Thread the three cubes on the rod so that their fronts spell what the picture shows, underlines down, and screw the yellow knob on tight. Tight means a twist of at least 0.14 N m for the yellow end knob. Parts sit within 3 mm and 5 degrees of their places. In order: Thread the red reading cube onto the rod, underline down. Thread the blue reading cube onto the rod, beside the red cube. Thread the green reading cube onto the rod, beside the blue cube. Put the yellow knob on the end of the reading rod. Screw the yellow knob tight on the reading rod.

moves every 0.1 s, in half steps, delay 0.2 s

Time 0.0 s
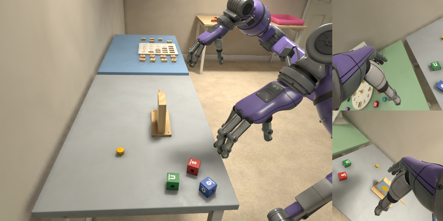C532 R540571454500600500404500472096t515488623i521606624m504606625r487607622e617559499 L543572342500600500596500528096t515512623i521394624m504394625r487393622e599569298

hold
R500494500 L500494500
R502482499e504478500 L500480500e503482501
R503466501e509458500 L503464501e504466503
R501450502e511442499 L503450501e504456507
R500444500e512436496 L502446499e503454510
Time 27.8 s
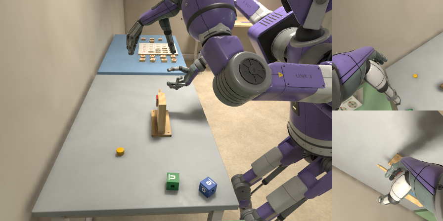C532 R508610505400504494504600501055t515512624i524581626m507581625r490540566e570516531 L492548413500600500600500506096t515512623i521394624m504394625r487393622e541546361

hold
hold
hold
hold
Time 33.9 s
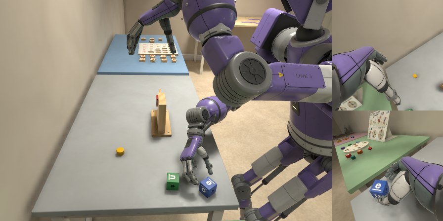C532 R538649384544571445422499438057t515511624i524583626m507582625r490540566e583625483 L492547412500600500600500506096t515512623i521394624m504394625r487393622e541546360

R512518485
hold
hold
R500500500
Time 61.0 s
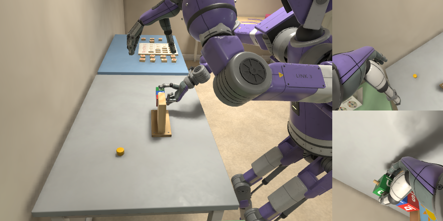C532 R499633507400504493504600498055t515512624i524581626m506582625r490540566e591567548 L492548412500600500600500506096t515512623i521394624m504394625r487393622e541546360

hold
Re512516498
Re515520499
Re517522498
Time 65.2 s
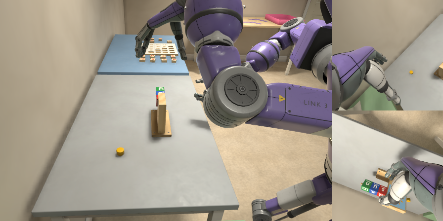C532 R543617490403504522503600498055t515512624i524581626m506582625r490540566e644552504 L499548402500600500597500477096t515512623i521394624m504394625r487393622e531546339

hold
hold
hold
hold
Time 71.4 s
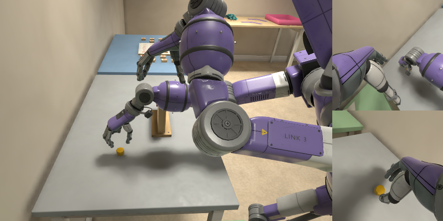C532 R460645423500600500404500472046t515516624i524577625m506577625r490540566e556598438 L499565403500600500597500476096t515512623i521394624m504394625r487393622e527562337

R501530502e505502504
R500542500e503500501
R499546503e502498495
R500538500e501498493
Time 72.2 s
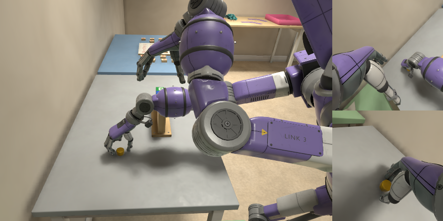C532 R460656423500600500404500472046t515516624i524577625m506577625r490540566e555598437 L499565403500600500597500476096t515512623i521394624m504394625r487393622e527562337

Rt500504500i500497500m500498500
Rt500509500i500492500m500492500
Rt500502500i500498500m500498500
Rt501509498i500496499m500496499r500500499
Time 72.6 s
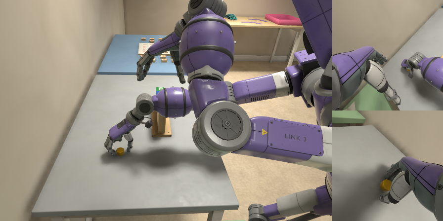C532 R460656423500600500404500472039t515520624i524574625m506574625r490540566e555598437 L499565403500600500597500476096t515512623i521394624m504394625r487393622e527562337

Rt500501500i500498500m500498500r500500501
Rt500503500i500496500m500496500r500500501
Rt499501501i500497501m500496501
Rt500503500i500496500m500496500
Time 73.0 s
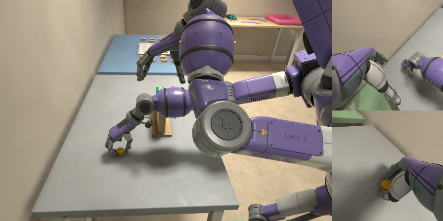C532 R460656423500600500404500472031t515524624i524570625m506570625r490540566e555598437 L499565403500600500597500476096t515512623i521394624m504394625r487393622e527562337

Rt500504500i500498500m500498500r500500499
Rt501516496i499492498m500492497r500500497
Rt502520494i499490497m500491496
Rt502516495m500492497r500500497
R500498500t501515496r500500497
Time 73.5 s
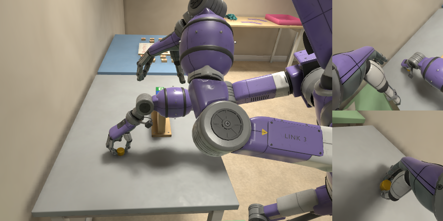C532 R460656423500600500404500472024t515528624i524567625m506566625r490540565e555598437 L499565403500600500597500476096t515512623i521394624m504394625r487393622e527562337

R500490500t501514496r500500497
R500478500i499492498m499493498r500500497
R500460500t502513496m499494498r500501497
R500450500t501512497
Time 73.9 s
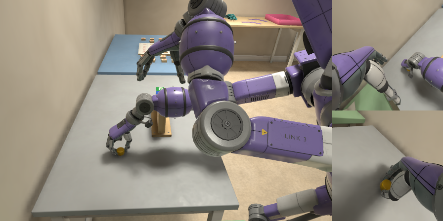C532 R460654423500600500404500472023t515528624i524567625m507566624r490540561e556598438 L499565403500600500597500476096t515512623i521394624m504394625r487393622e527562337

R500454500i498493498r500501497
R500470500t501511498m500496499
Rt501511497r500501498
hold
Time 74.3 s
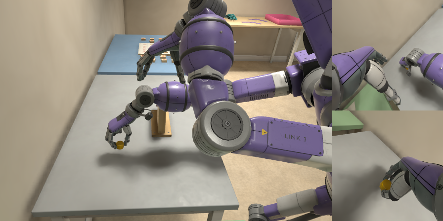C532 R460646423500600500404500472023t515528624i524567625m506565624r490541557e556597440 L499565403500600500597500476096t515512623i521394624m504394625r487393622e527562337

R500500500t501510497i499494499r500501499
Rt501510498
hold
hold
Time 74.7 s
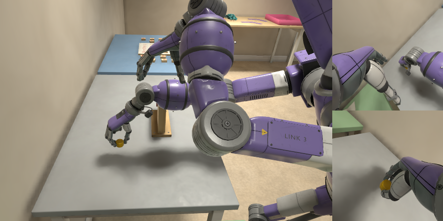C532 R460644423500600500404500472023t515528624i523567625m506565625r490543556e556597441 L499565403500600500597500476096t515512623i521394624m504394625r487393622e527562337

R506478503489504501500
R514452506476508501500t501508498i500495499m501497499
R527424513460510501500t501506498i500496499m501498499
R534412514453510500500t500505499m500499500r500500501
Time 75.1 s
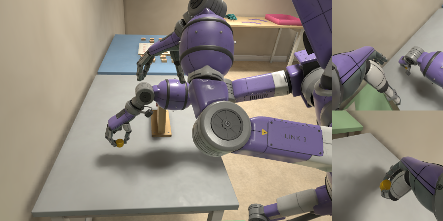C532 R460641423500600495403498474023t515528624i523567625m506565625r490543556e557599444 L499565403500600500597500476096t515512623i521394624m504394625r487393622e527562337

R532416515457510500500t500505499
R525438509469508501500t500508498i499495498m500497499
R513470504482504500500t501509498i499495499
R505488502m500496499
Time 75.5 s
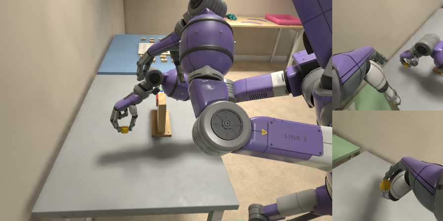C532 R466625425497594467402491483024t515527624i524567625m506566625r490543556e562603453 L499565403500600500597500476096t515512623i521394624m504394625r487393622e527562337

Rt502511498i499493499
Rr500500499
Rt501509498i499494499
Rt501507498i499495499m500497499
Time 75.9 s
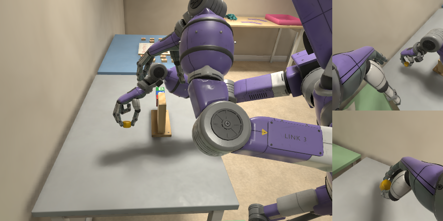C532 R468622425497592462402490484023t515528624i524567626m506566625r490543557e563604454 L499565403500600500597500476096t515512623i521394624m504394625r487393622e527562337

R499500498t501505499i499496499m500498500r500500501
R500500496t500503499i499497499m500499500r500500502
Rr500499503
Rt500502499i499498499m500500499r500499504
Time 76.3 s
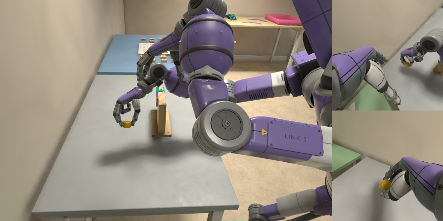C532 R468622425497592462402490484024t515527624i524567626m506566626r490543556e563604454 L499565403500600500597500476096t515512623i521394624m504394625r487393622e527562337

Rr500499504
Rt501506499i499496499m500498499
Rt501511498i499494499m500496499r500499500 B500499500
Rt502517496i499491498m500493498r500500498 B501497501
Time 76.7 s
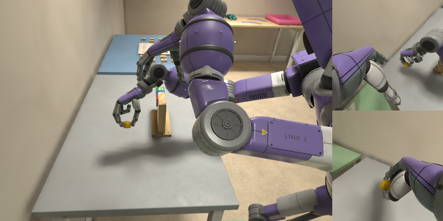C532 R468622425497592462402490484025t515526624i523567625m506566625r490541561e563604454 L499565403500600500597500476096t515512623i521394624m504394625r487393622e527562337

Rt502519494i499489497m500492497 B501494502
Rt502516496i499490498m500493498r500501497 B501491503
Rt501512497i499492498m500495498 B502489504
Rt501510498i499493499m500496499r500501498 B503486505
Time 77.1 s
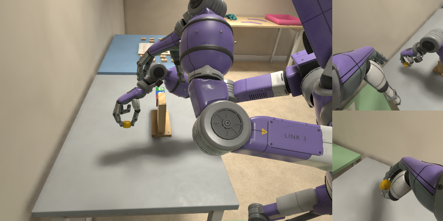C532 R468622425497592462402490484022t515529624i524567625m506565625r490541559e563604456 L499565404500600500597500477096t515512623i521394624m504394625r487393622e528562339

Rt501507498i499495498m500497499r500501498 B503483507
Rt501506499i499496499m500498500r500501499 B503480507
Rt501504499m500499500r500500501 B504477508
Ri500497499r500499502 B505475509
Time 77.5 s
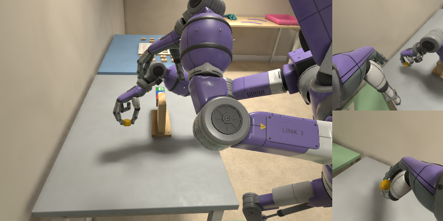C532 R467622429498592462402490482024t515527624i524567625m506565625r490543557e562604461 L499565408500600500598500478096t515512623i521394624m504394625r487393622e529562344

Rt500504499r500499503 B505472510
Rr500499503 B506470511
Rt500506499i499496499m500498499 B506468511
Rt501509498i499495499m500497499r500500499 B506467512
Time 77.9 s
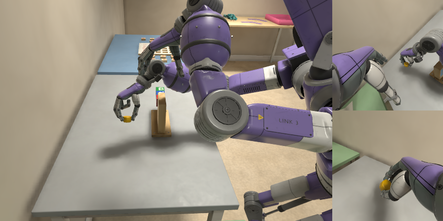C532 R466622435499592462403490480024t515527624i524567625m506566626r490542559e560604470 L499565415500600500598500481096t515512623i521394624m504394625r487393622e530562352

Rr500501498 B506465513
Rt501509498m500497499r500501497 B507464514
B507462514
Rr500501498 B507461514
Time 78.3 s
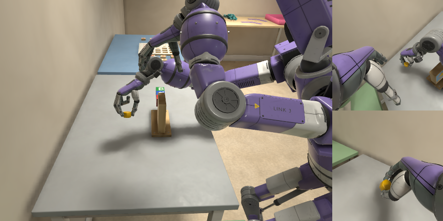C532 R465622444500592462403490476024t515527624i524567625m506566625r490542559e557604482 L498565424500600500599500484096t515512623i521394624m504394625r487393622e532562363

B508459514
Rt501507498 B508459514
B508458515
B508458516
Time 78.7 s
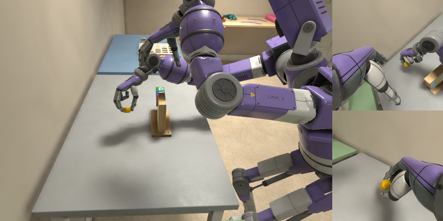C532 R463622453502592462404490472024t515527624i524567625m506566625r490543556e553604496 L497565435500600500599500488096t515512623i521394624m504394625r487393622e533562376

R500500500t501509498 B508458515
Rt501511498i499493499m500496499 B508458515
Rt501512497m500495498 B508458515
Ri499493498 B507459515
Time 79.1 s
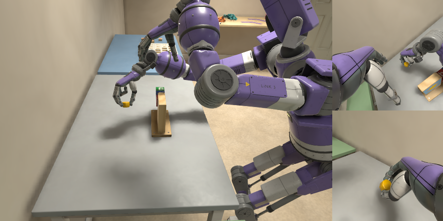C532 R461622463503592462406490468024t515527624i524567625m506565625r490543556e549604510 L496565447500600500600500493096t515512623i521394624m504394625r487393622e534562389

Rt501509498i499494498m500496498 B507461514
Rt501506499i499496499m500498499 B507462514
Rt501505499r500499501 B507462514
Rt501506499 B507463513
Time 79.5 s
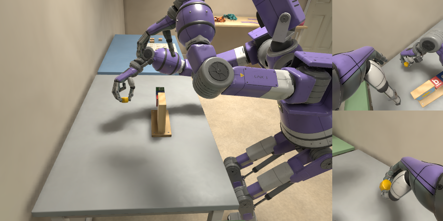C532 R458622473505592462407490464023t515528624i524567625m506565625r490543556e544604523 L494565458500600500600500497096t515512623i521394624m504394625r487393622e534562401

B506466512
Rm500498500r500500501 B506467512
B506469511
Rt501505499m500499500r500500501 B506472510
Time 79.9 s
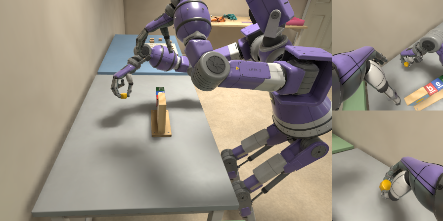C532 R455622481506592462409490461024t515527624i523567626m506565625r490542557e540604534 L491565468500600500600500501096t515512623i521394624m504394625r487393622e534562412

Ri500497499r500499501 B505474509
Rt500504499r500499502 B504476509
Rt500503499r500499502 B503478508
Rr500499502 B503481507
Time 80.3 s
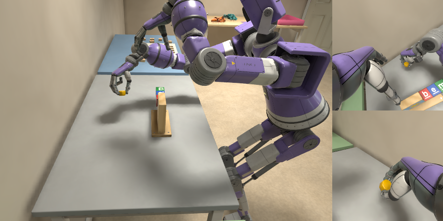C532 R452622488507592463410490458024t515527624i524567626m506566625r490542558e536604543 L489565475500600500600500504096t515512623i521394624m504394625r487393622e534562421

Rt501506499i499496499 B503484506
Rt501510498i499495499m500497499r500501500 B503487505
Rt501512497i499494498m500496498r500501498 B502490504
Rt501511498i499494499r500501497 B501493502
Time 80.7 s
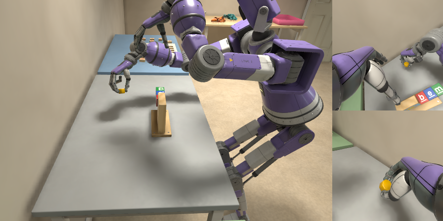C532 R451622492508592463411490456024t515527624i524567625m506566625r490541561e533604548 L488565480500600500600500506096t515512623i521394624m504394625r487393622e534562426

Rt501509498
Rr500501498
Rt501508498i499495499m500497499r500501498
Rt501506499m500498500
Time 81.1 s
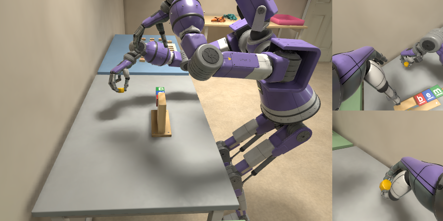C532 R451622494508592463411490456023t515528624i524567626m506565625r490542558e533604549 L487565482500600500600500506096t515512623i521394624m504394625r487393622e533562427

Rt500505499i500496499m500499500r500500501
Rt500504499r500499502
Rt500503499i500497499r500499503
Rm500499500r500499503
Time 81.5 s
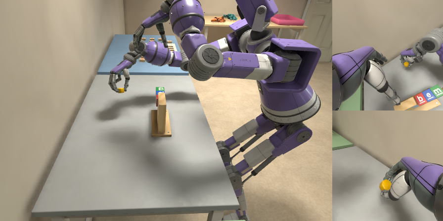C532 R451622493508592463411490456024t515527624i524567626m506566625r490543557e533604549 L487565482500600500600500506096t515512623i521394624m504394625r487393622e533562427

Rr500499503
Rt501507499i499496499m500498499
Rt502510498i499495499m500496499r500500499
Rr500501497
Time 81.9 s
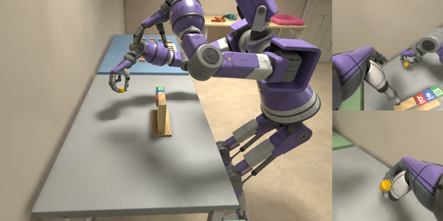C532 R451622493508592463411490456025t514526624i524567625m506566626r490541561e533604549 L487565482500600500600500506096t515512623i521394624m504394625r487393622e533562427

Rm500497499e498492513
Rt501507499i499495499m500498499r500501498e494482528
Rt500506499i499496499e493474538
Rt500505499m500499499e493470538
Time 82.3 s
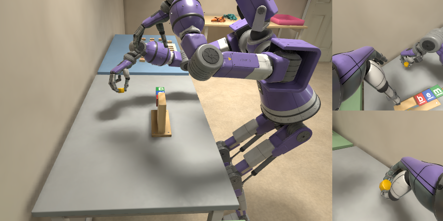C532 R451622493508592463411490456024t515527624i524567625m506565625r490542558e532602552 L487565482500600500600500506096t515512623i521394624m504394625r487393622e533562427

Rt500504499i500497499r500499501e493468533
Rt501503500r500499502e493466531
Rt501504499m500499500r500499503e494466528
Rt501506499e491464523
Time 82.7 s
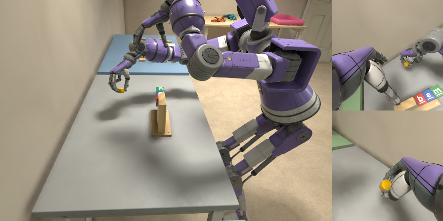C532 R451622493508593463411490456024t515527624i524567625m506566625r490542558e531596559 L487565482500600500600500506096t515512623i521394624m504394625r487393622e533562427

Rr500500501e494468519
hold
Ri499496500r500500499
Rt501505499
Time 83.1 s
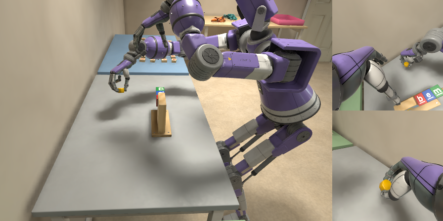C532 R451622493508593463411490456024t515527624i524567625m506566625r490541560e530590563 L487565482500600500600500506096t515512623i521394624m504394625r487393622e533562427

Rt501504499i499496499
Rt500503499i499497499r500500501
R505502506495502498500
R515506519485504492500t500503500r500500502
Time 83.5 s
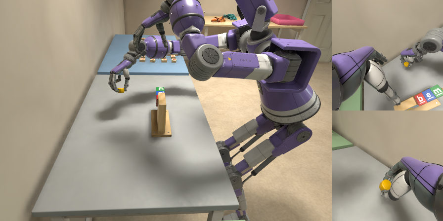C532 R450622493508592463411490456024t515527624i524567626m506566625r490541560e530590563 L487565482500600500600500506096t515512623i521394624m504394625r487393622e533562427

R528514537472506485500t501506499i500497499
R543518552460510480500t501507498i500496499m500498499r500500499
R553522563452512478500t501506498
R561524570449514475500t501504499i500497499
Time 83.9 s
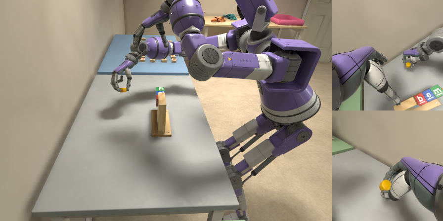C532 R455624498513586450409491460024t515527625i524567625m506566625r490541562e535596572 L487565482500600500600500506096t515512623i521394624m504394625r487393622e533562427

R566524569448516473500t501507499i499495499e582554579
R570524569448518473500t501511498i499493499m500496499r500501499e588548574
R572524568449518472500t501513497m500495499r500501498
R573524566449520472500t501512497r500501497
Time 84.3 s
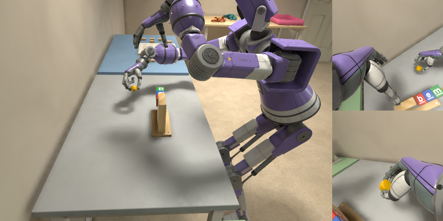C532 R468627510519560422404495473024t515527624i524567625m506565625r490541560e552608588 L487565482500600500600500506096t515512623i521394624m504394625r487393622e533562427

R578524563451520471500t501508498i499495498m500497499
R581522555451520471500t501506499i499496499m500498499
R579520540454518472500t501504499m500499499r500500501
R573518518460514476500t501503499i499497499r500499502
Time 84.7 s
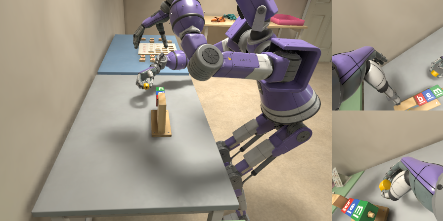C532 R483631523514527405401507487023t515528624i524567626m506565625r490543557e573616599 L487565482500600500600500506096t515512623i521394624m504394625r487393622e533562427

R555514498470510482500m500499500r500499503
R527506479485504490500r500499503
R509502475t501508499i500496500m500498500
Rt501512498i500493499m500496499r500500499
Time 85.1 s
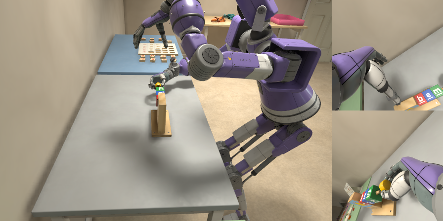C532 R496633526507501400402520494025t515527624i523567625m506565625r490542559e586620600 L487565482500600500600500506096t515512623i521394624m504394625r487393622e533562427

R502500495t501513497i499492498m500495498r500501498
Rt500509497i499494498m500496498r500501497
Rt500506499i499495499m500497499
Rt501504499i499497499m500499500
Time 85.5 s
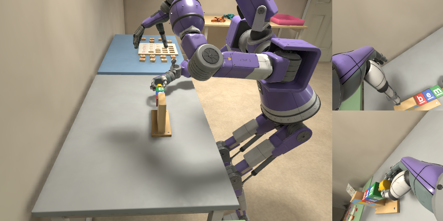C532 R496633523507500400402521493023t515528624i524567626m506565625r490542559e586620600 L487565482500600500600500506096t515512623i521394624m504394625r487393622e533562427

R499500498r500500501
R500502496498500501500t501504499m500499500r500499502
R501502493t500503500i500497500m500500499r500499503
R501502493t500504499m500499499r500499503
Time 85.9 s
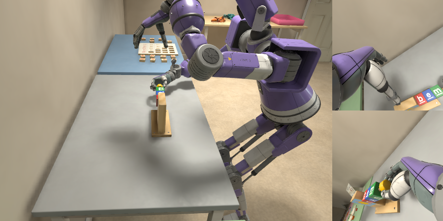C532 R496633523507500400402521493024t515527624i523567625m506565625r490542558e586621599 L487565482500600500600500506096t515512623i521394624m504394625r487393622e533562427

R501500493500502500500t501505499i500496499
R502500490t501504499i499497499m500499500e497496504
R502500490
R500500491t501505499
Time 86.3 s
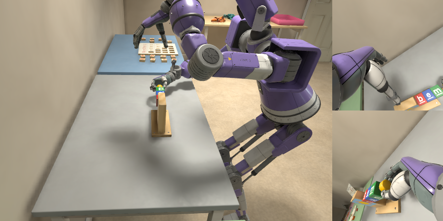C532 R496633521506499400402521494024t515527624i524567626m506566625r490541561e586621599 L487565482500600500600500506096t515512623i521394624m504394625r487393622e533562427

Rt501506499i500496499m500498500
R501500497i500495499r500500499
R501500497r500501498
Ri499496499
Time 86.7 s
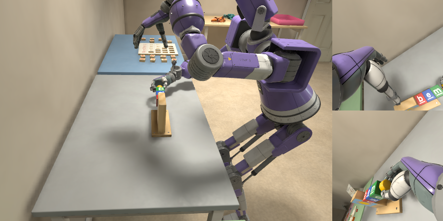C532 R497633520506500400402521494024t515527624i524567626m506565626r490541561e585621599 L487565482500600500600500506096t515512623i521394624m504394625r487393622e533562427

Rt501504499r500500499
Ri499497499m500499499r500499501
R501500497501500493500t500503500
R501500497501498477500t500504499r500500502
R503498496504498455500t501508498i500495499m500498499r500500501
R501498497505498432500m500497499r500501498
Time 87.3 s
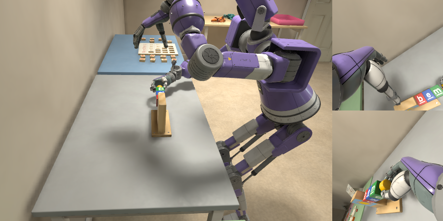C532 R497633519506499400404527494024t514527624i524567625m506566625r490541561e584618601 L487565482500600500600500506096t515512623i521394624m504394625r487393622e533562427

R502498499506500420500t503509498i499494499
R501498502506502413500t503510498i499493499m500496499
R501498502506502413500r500501497
R499498503506500413500
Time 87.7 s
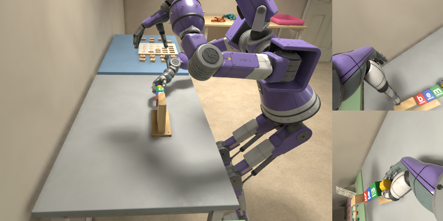C532 R497633519507499400431572495023t514528624i524567626m506566625r490542559e573600608 L487565482500600500600500506096t515512623i521394624m504394625r487393622e533562427

R498498501506500413500t502507498i499494498m500497499
R498498501506500413500t502505499i499495499m500498500e442486472
R498498501506500413500t502504499i499496499m500499500r500500501
R498498501506498411500i499497499r500499502
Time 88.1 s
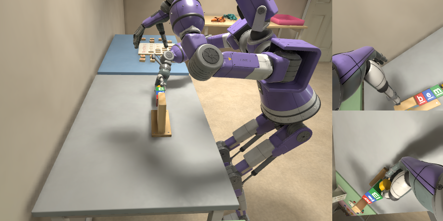C532 R497633519506500400486599499023t514527624i524567626m506565625r490543557e563595605 L487565482500600500600500506096t515512623i521394624m504394625r487393622e533562427

R498498501504498412500t502503500m500501500r500499503
R497498499505500414500i499498500r500499504
R497498499505500414500r500499503
R497500499505500414500m500498499r500499502e441504431
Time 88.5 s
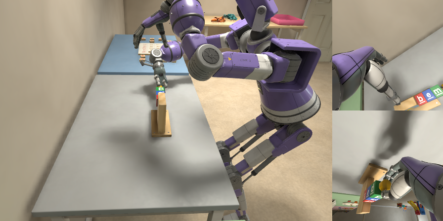C532 R497632520506500400547588503025t514526625i524567626m506566625r490542560e551596595 L487565482500600500600500506096t515512623i521394624m504394625r487393622e533562427

R497500499504500421500t502503499i500497499
R497500499503500437500m500499500r500500501
R499500498501500459500t501502499r500500502
R499500498501500479500t502503500
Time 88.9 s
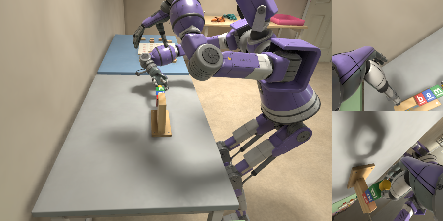C532 R496632520506500400586550505025t514526624i524567626m506566625r490541562e541597582 L487565482500600500600500506096t515512623i521394624m504394625r487393622e533562427

Rt502506499i499496499m500497499
Rt502509499i499495499r500500498
Rt502507499r500500497
Rt501504499i500498499m500499499r500500499
